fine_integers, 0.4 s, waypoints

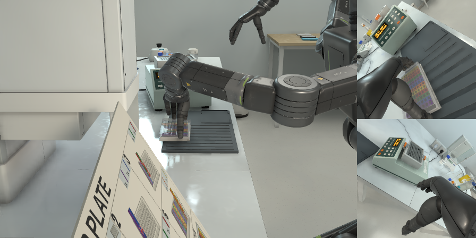R 344 -343 1060, 0 0 -100, 100 0 0, 96, tips 15 -12 123, 21 106 124, 4 106 125, -13 107 122, -28 104 102. L 584 148 878, 5 -5 -100, 2 100 -5, 96, tips 16 23 116, 21 -116 118, 5 -116 119, -12 -116 116, -28 -107 100. Base. Camera 538 1297 1280, 5 -95 -31, -100 -4 -1
34394,-34274,105958,-22205,-22200,-4,9600,1497,-1203,12307,2110,10564,12424,396,10632,12533,-1253,10668,12163,-2814,10435,10223,58420,14798,87806,263,30905,-777,9600,1593,2329,11621,2136,-11611,11833,465,-11597,11935,-1208,-11561,11599,-2802,-10721,10037,0,0,0

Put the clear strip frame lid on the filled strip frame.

34416,-34301,105936,-22201,-22197,-21,9600,1492,-1200,12307,2112,10562,12425,393,10631,12533,-1256,10666,12164,-2816,10434,10224,58246,14927,87435,278,31432,-282,9600,1320,2063,11680,2098,-10730,12191,498,-11069,12056,-1259,-11258,11777,-2792,-10731,10011,0,0,-3
